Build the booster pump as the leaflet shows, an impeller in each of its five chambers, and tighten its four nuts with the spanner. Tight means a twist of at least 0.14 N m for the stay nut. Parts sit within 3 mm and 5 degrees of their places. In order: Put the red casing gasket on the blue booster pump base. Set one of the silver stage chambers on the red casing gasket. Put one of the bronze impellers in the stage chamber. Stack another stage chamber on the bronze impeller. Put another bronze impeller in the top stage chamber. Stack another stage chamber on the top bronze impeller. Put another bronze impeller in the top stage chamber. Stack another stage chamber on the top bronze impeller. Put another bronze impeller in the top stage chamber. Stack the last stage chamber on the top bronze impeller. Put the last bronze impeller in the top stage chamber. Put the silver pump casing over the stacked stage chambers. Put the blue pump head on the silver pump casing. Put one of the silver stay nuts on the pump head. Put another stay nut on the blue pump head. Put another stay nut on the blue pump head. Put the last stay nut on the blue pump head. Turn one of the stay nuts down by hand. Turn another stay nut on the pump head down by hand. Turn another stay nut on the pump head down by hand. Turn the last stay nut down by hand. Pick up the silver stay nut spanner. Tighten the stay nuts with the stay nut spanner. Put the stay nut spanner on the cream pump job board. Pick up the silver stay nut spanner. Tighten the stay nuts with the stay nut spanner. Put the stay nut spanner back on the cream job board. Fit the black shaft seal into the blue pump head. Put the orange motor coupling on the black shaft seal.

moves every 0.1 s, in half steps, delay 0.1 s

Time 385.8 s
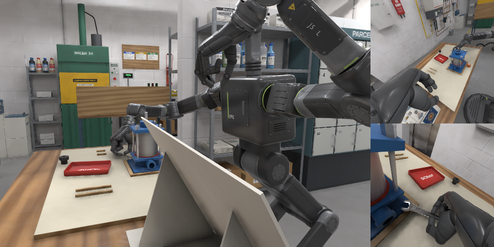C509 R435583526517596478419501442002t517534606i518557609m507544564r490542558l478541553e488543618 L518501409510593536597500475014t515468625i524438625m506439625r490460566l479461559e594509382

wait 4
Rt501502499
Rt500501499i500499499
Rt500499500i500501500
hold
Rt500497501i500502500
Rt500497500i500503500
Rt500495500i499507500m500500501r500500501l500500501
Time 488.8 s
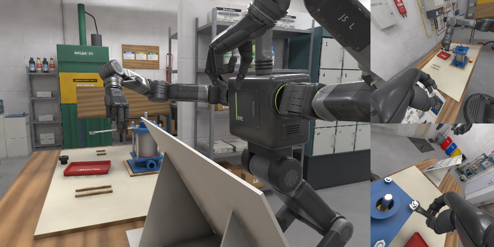C509 R444542479493600498543501410010t515534624i524559625m507559626r490543555l478542550e471514564 L523502394510593536597500474014t515468625i524438625m506439625r490460566l479461559e599508366

R496498518500528500500
hold
Ri499495498m499494497
hold
hold
R501498510500510500500
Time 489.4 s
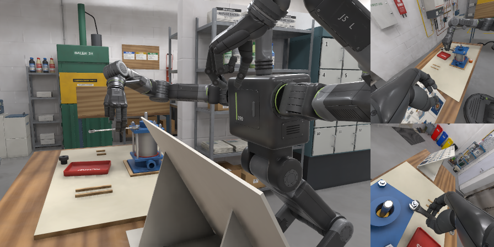C509 R443542481493600499529501404010t515534624i524559625m506559625r490543555l478542550e472514569 L523502394510593536597500474014t515468625i524438625m506439625r490460566l479461559e599508366

R499498515500520500500
R498496518500528500500e509490531
R500496517500526500500
R500498513498518501500
hold
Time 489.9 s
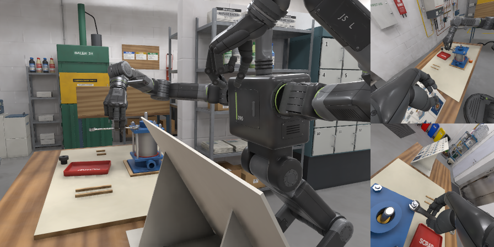C509 R443542483493600500513501401010t514535624i524559625m506560625r490543555l478542550e473513574 L523502394510593536597500474014t515468625i524438625m506439625r490460566l479461559e599508366

R500498506500502500500
hold
hold
R501498510500508500500
R501498515500516500500
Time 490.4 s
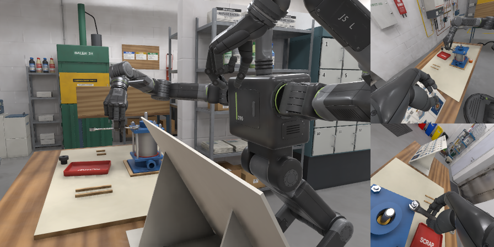C509 R443542483493600500511500401010t514535624i524559625m506560625r490543555l478542550e474513575 L523502394510593536597500474014t515468625i524438625m506439625r490460566l479461559e599508366

R502498516500522500500
R502498516500522500500
R502498512500514500500t502507498m500493497
hold
hold
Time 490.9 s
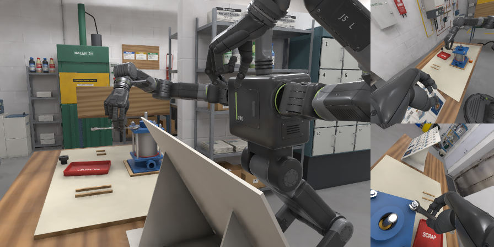C509 R443542485493600500496500400010t514535624i524559625m506560626r490543555l478542550e475512579 L523502394510593536597500474014t515468625i524438625m506439625r490460566l479461559e599508366

R502498512500512500500
R502498516500520500500
R503498516500516500500
R503498509500508500500
hold
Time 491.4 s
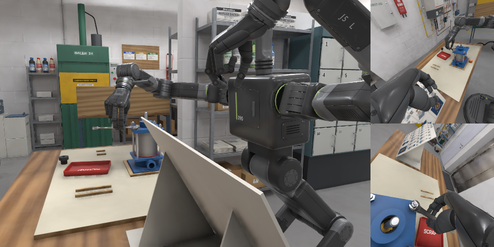C509 R443542487493600501487500401010t515535624i524559625m506560626r490543555l478542550e476512581 L523502394510593536597500474014t515468625i524438625m506439625r490460566l479461559e599508366

R502498506
hold
R503498509500506500500
R503498514500516500500
R503498516500518500500
R503498514500512500500
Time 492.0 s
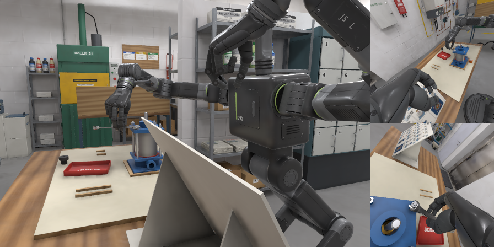C509 R443542488493600501480500402010t515535624i524559625m506561626r490543555l478542550e476512582 L523502393510593536597500474014t515468625i524438625m506439625r490460566l479461559e599508366

R503498509
R503498508502502499500
R502498506t502506498i499494498m499491496
hold
R503498508500502500500
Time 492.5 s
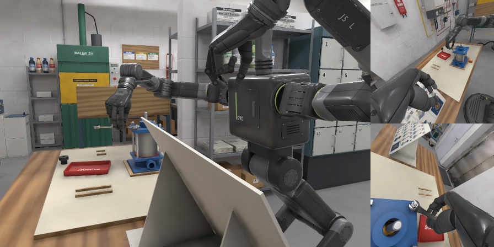C509 R443542488493600502477500403010t515535624i524559625m506560626r490543555l478542550e476511583 L523502394510593536597500474014t515468625i524438625m506439625r490460566l479461559e599508366

R504498511500510500500
R505498515500518500500e507486514
Re507486513
Rm500492496
R503498508500502500500
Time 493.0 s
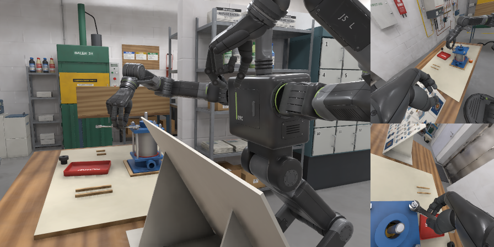C509 R443542489493600502469500405010t515535624i524559625m506561625r490543555l478542550e477509584 L523502394510593536597500474014t515468625i524438625m506439625r490460566l479461559e599508366

hold
hold
R501498502502492499500
R499498498502482499500
R500498494500476500500
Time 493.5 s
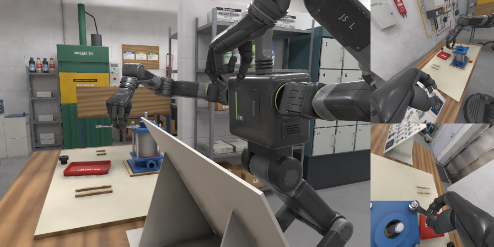C509 R443542489493600502472500404010t515535624i524559625m506560625r490543555l478542550e477509584 L523502394510593536597500474014t515468625i524438625m506439625r490460566l479461559e599508366

R500498494500478500500
R501498496500486500500
R501498497
hold
Rt501509497i499496499m500495498
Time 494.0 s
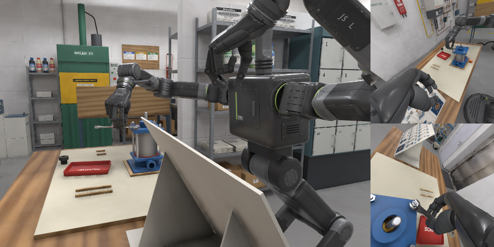C509 R443542488493600502484501401010t516533624i524558625m506558624r490543555l478542550e476511582 L523502394510593536597500474014t515468625i524438625m506439625r490460566l479461559e599508366

hold
hold
R501498502500498500500
R499498503
R498496505500502500500
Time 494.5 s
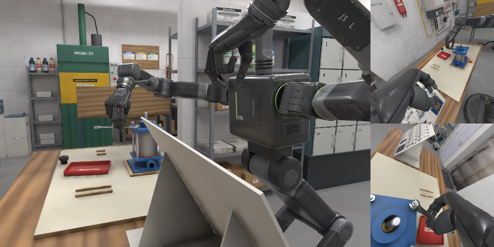C509 R443542488493600502485501401010t516533624i523558625m506558624r490543555l478542550e476511581 L523502394510593536597500474014t515468625i524438625m506439625r490460566l479461559e599508366

R498496507
R498496505
R497498503
R499498503498498501500
hold
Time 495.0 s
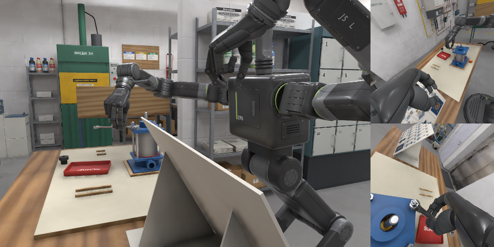C509 R442542488493600502484501401010t516533624i523558625m506558624r490543555l478542550e476511581 L523502394510593536597500474014t515468625i524438625m506439625r490460566l479461559e599508366

Rt500509498
hold
hold
R495498504
R490498508
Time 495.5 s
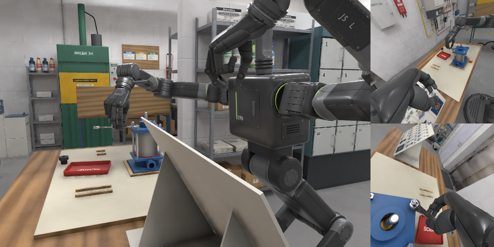C509 R442542488493600501484500401010t515533624i523558625m506558624r490543555l478542550e476511582 L523502394510593536597500474014t515468625i524438625m506439625r490460566l479461559e599508366

R486498509
R486496509
R486496509
R490498508
R494498506
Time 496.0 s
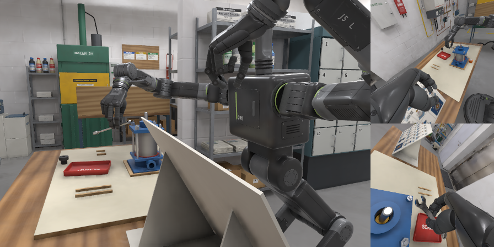C509 R438542490493600501484500401007t516535624i523556624m506558624r490543555l478542550e476511581 L523502394510593536597500474014t515468625i524438625m506439625r490460566l479461559e599508366

Rt500506498i500498500m500498500
hold
Rm500498500
hold
Rt500502500i500498500
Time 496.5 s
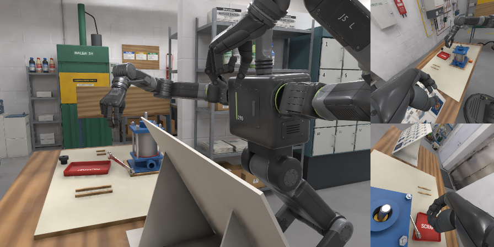C509 R438542490493600501484500401000t516542622i523554624m506553623r490543555l478542550e476511581 L523502394510593536597500474014t515468625i524438625m506439625r490460566l479461559e599508366

Rt499497502i501498501m500499502r500497511l501497509
Rt499498502m500499502
Rt499491502i501508501m500508502r500499506l500498505
Rt500487501i500514500m500514500r500500502l500500502
Ri500512500r500500501l500500501
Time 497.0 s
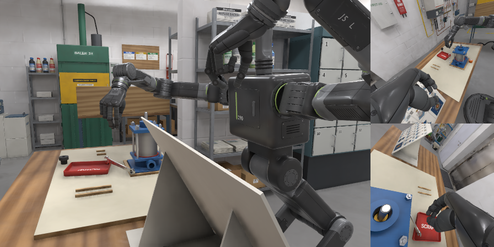C509 R438542490493600501484500401004t515537624i524556626m506556625r490540565l478539558e476511581 L523502394510593536597500474014t515468625i524438625m506439625r490460566l479461559e599508366

Ri500507500
hold
hold
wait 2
R501486502
R501468504
